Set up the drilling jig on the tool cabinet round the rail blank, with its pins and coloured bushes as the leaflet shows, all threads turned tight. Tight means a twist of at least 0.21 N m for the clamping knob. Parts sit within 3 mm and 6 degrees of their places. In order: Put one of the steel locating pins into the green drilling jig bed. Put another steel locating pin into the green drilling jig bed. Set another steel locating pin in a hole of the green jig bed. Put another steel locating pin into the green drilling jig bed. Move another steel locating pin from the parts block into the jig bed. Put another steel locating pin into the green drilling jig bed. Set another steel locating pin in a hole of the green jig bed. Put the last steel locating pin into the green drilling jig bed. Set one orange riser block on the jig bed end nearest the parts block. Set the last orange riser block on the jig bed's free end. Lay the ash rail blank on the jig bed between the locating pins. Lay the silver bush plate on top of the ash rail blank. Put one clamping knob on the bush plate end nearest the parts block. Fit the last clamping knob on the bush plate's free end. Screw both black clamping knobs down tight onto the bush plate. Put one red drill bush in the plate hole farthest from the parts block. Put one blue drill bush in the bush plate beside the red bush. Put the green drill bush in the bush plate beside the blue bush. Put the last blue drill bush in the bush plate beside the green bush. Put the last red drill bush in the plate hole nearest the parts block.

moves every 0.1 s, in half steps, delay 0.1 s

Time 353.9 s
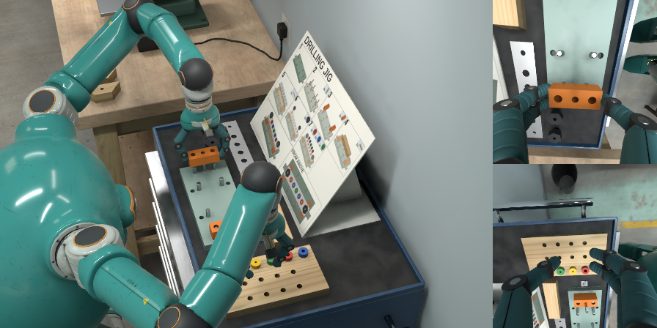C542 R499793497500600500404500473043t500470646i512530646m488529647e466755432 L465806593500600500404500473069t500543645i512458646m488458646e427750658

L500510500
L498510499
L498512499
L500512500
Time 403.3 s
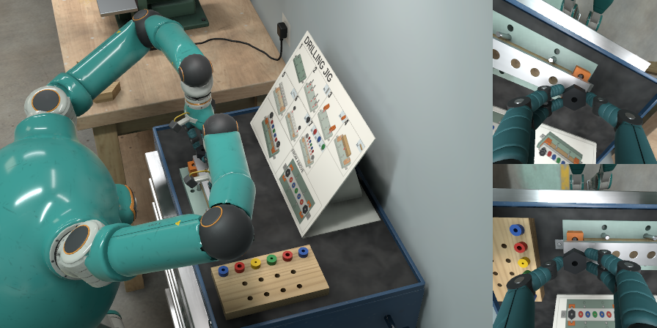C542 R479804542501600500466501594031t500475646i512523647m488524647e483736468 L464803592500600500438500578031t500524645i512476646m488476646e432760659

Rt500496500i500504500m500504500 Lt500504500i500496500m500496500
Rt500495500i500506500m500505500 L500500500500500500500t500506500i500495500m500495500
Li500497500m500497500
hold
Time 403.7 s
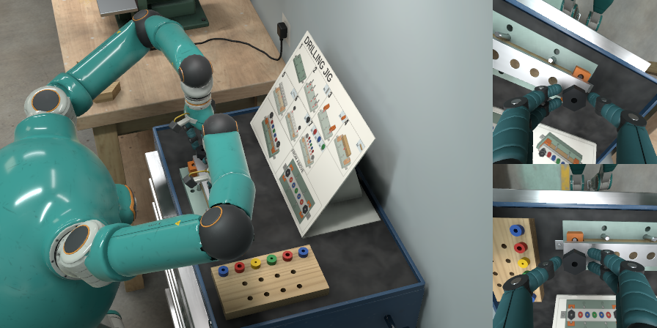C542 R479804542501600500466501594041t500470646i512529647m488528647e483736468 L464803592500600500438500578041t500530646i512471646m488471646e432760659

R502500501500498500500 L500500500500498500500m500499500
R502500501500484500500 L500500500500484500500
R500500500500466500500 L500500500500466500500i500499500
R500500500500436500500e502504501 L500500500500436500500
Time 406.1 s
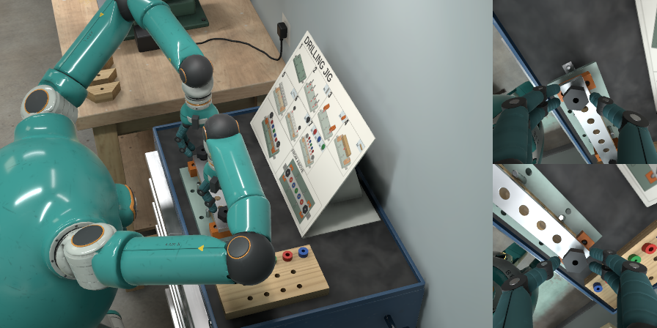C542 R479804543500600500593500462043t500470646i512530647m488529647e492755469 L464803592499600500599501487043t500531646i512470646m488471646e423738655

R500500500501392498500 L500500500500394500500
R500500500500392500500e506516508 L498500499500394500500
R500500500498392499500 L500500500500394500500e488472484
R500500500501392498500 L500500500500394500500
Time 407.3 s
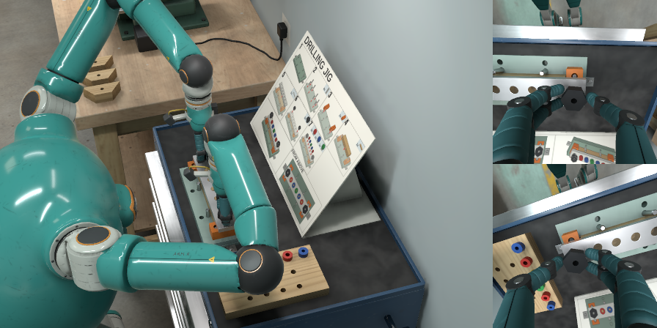C542 R479804542500600500496500600030t500475646i512523647m488522647e496765472 L464803593499600500475500597032t500525646i512477646m488477646e417724647

R498500499500502500500t500509497i500494498m500495498 L500500500500502500500t500492498i500505499m500505499
R500500500500516500500t500509497m500494498 L500500500500516500500t500489496i500506498m500507498e499498498
R500500500500536500500t500510497i500493498m500493498 L500500500500536500500
R498498501500566500500e495482495 L501500498500568500500t500489497i500507498m500509498
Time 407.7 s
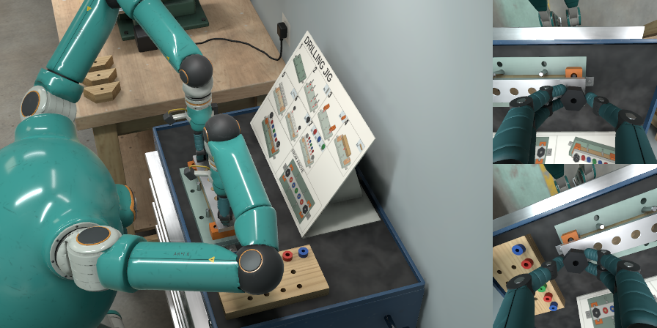C542 R479804542500600500509500600027t500477645i512521646m488521646e496765472 L464804593499600500487500599028t500524645i512480646m488478646e417725647

R499498502500592500500t500511497i500492498m500493498 L501500498500594500500t500488496i500508498m500510497
R500500500500606500500t500512496 L501500498500606500500t500486496i500509498m500510497
R500500500500608500500t500513496i500491498m500492498e492476492 L499500498500608500500t500484495m500511497
R500498500500608500500t500515495i500490497m500491497 L499500498500608500500
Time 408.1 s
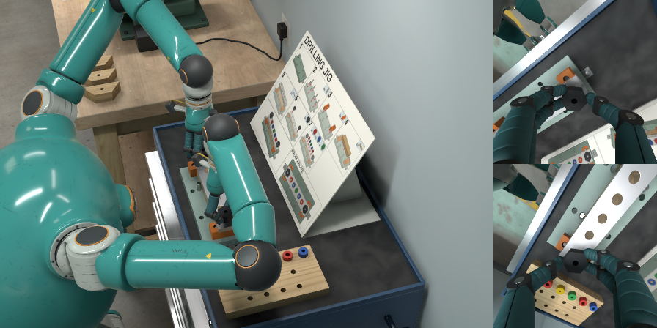C542 R479804542500600500573500568027t500477645i512521646m488521646e494760470 L464804593499600500557500582027t500524645i512481646m488479646e419730650

R500498500502610501500 L499500498500610500500m500510497e509522513
R500500500502610501500 L499500498500610500500
R500498500499608502500 L499500498500610500500
R500498500499608502500e493478496 L499500498500608500500
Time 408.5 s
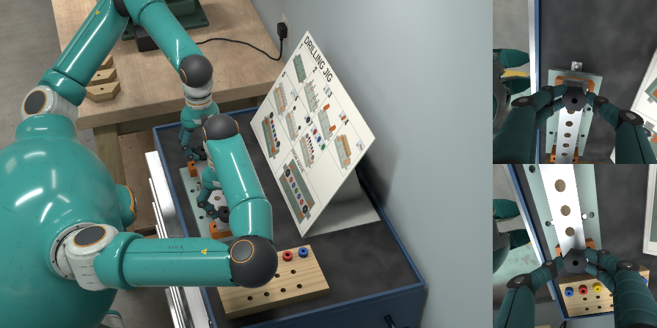C542 R479804542500600500600500504026t500477645i512521646m488520646e493757469 L465804593500600500597500525027t500524645i512481646m488480646e421734653

R500500500500608500500 L496500499500608500500
R500498500500608500500 L496500499502610501500
R500498500500610500500e491480496 L496500499501610502500e510522509
R501500498500610500500 L496500499501610502500
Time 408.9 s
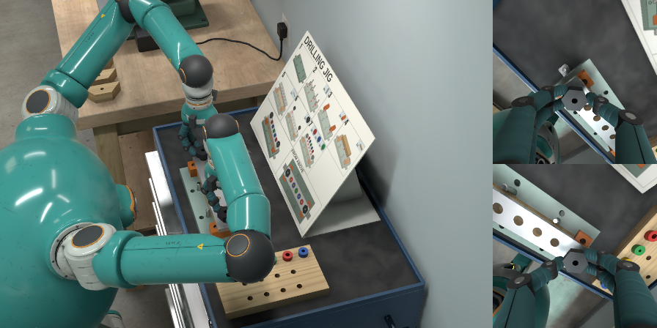C542 R479804543500600500565500424026t500477645i512521646m488520646e491752469 L465804593500600500580500440027t500524646i512481646m488480646e424741655

R501498498500608500500 L494500498500610500500
R501498498499608502500e491482496 L494500500500608500500e506520508
R501500498500608500500 L496500501501608502500
R501498498500610500500 L496500501501610502500
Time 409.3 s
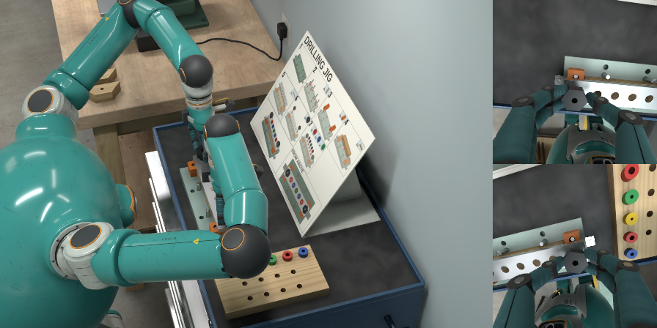C542 R479804543500600500500500400026t500477645i512520646m488520646e490749468 L465804592500600500522499402027t500524646i512481646m488480646e425744657

R499498498500610500500e491482496 L496500501502610501500e507522504
R499500498500608500500 L495500503500610500500
R499498498499608502500 L495500503502608501500
R498498499499608502500e490480499 L495500503502608501500e507520504
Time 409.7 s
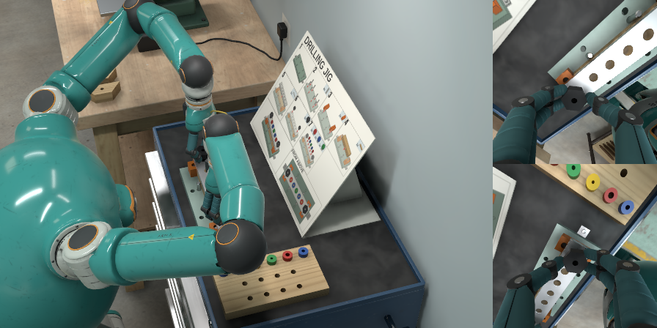C542 R480804543500600500428500431026t500477645i512520646m488520646e488746468 L465804592500600499444499417027t500524645i512481646m488479646e427749658

R498500499500608500500 L497500503502610501500
R496498499500608500500 L497500503502610501500
R498498499499608502500 L499500504502608501500e508520502
R498500499501608502500 L499500504500608500500
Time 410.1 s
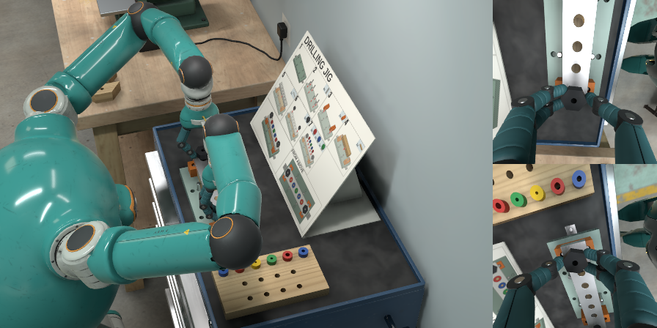C542 R480804543500600500401500514026t500477645i512520646m488520646e486742468 L464804592500600500400500493027t500523645i512481646m488479646e430755658

R496500499500610500500e486476498 L499500504500608500500
R496500501499610502500 L501500504502608501500
R496498501499604502500 L501500502502606501500e509518498
R498498501501586502500 L501500502500586500500
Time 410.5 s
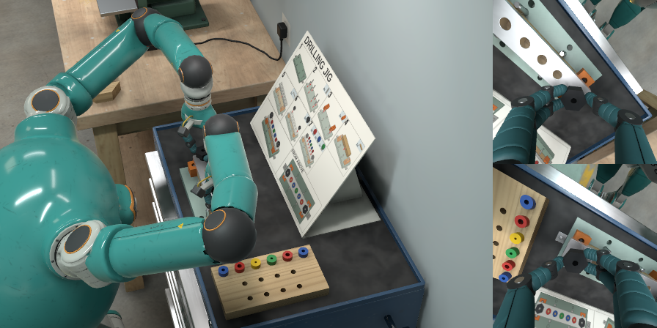C542 R480804542500600500441500581026t500477645i512520646m488520646e483737468 L464804592500600500425500566027t500523645i512481646m488479646e432760659

R498500501500562500500t500512496i500492497m500494498 L501500502500562500500t500489496i500507497m500508497
R498498501500532500500t500504499i500497499m500498500 L502500501500534500500t500496499i500502499m500503499
Rt500499500i500501500m500501500 Lt500501500i500499500m500499500
R498500501t500498500i500502500m500502500 Lt500502500i500498500m500498500
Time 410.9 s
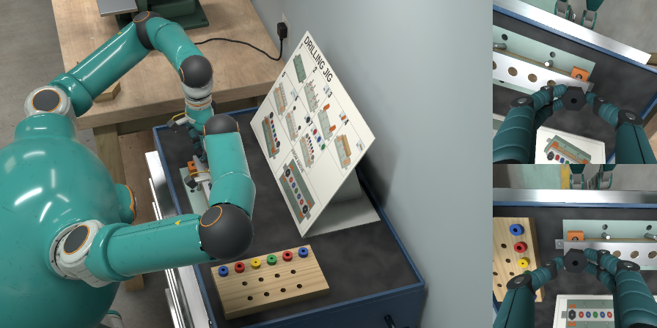C542 R480804542501600500467500594028t500476646i512521646m488521646e483736468 L464804592499600499448500585028t500524646i512480646m488478646e432761659

R498500501t500497500i500503500m500503500 Lt500503500i500497500m500497500
Rt500497500i500504500m500504500 Lt500504500i500496500m500496500
Rt500495500i500507500m500506500 Lt500506500i500492500m500494500
Rm500505500 Lt500503500
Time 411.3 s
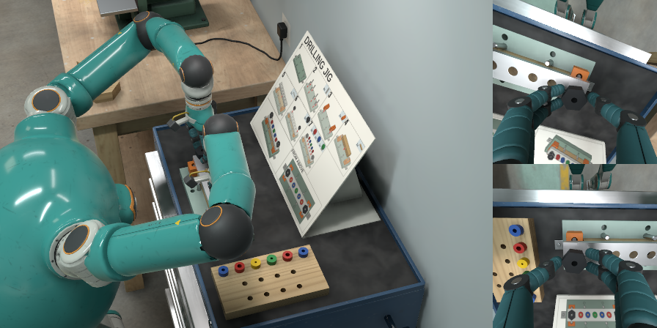C542 R479804542500600500467500594037t500471646i512526646m488525646e483736468 L464804592499600499447500585038t500529646i512475646m488474646e432761659

Rt500498500m500504500
R500500500500498500500 L498500499500496500500
R500500500500484500500 L498500499500484500500
R500500500500466500500 L500500500500466500500
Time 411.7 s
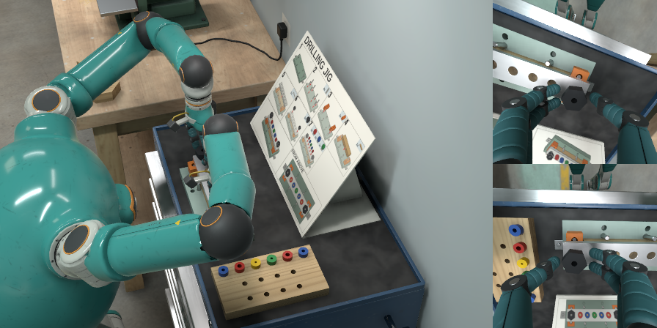C542 R479804542500600500462500592043t500469646i512529646m488529646e483736468 L464804592499600500443500582043t500531646i512470646m488471646e432761659

R500500500500436500500 L500500500500434500500e494482500
R500500500500408500500e507512498 L500500500500406500500
R501500498501394498500 L500500500500396500500
R500498500501392498500 L500498500500394500500
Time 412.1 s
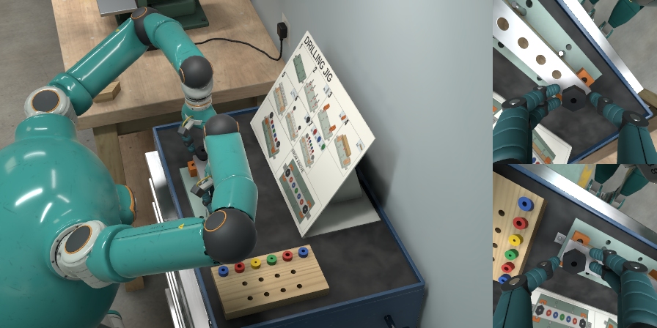C542 R479804542500600500416500554043t500469646i512529646m488529646e484739467 L464804592500600500406500535043t500531646i512470646m488471646e431757658

R500502500498392499500 L499502502500392500500
R502500501500392500500e508514502 L502498501500390500500e490474499
R500500500501392498500 L500500500500390500500
R498498499501392498500 L500498500500392500500
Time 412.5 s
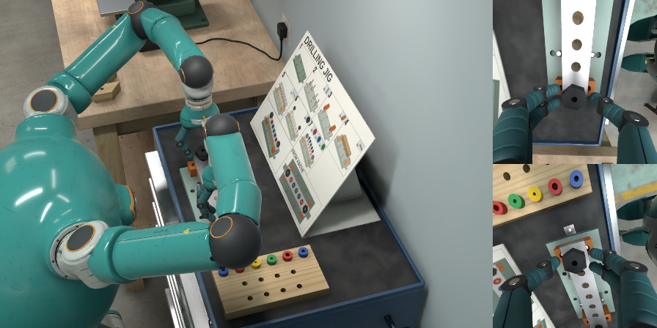C542 R479804542500600500403500477043t500469646i512529646m488529646e487743468 L464804593499600500410499456043t500531646i512470646m488471646e429753658

R500500500501392498500 L500500500500392500500e492480498
R502500501500392500500 L500500500500392500500
R500500500500392500500 L500500500501392498500e488476499
R500500500501392498500 L500500500501392498500
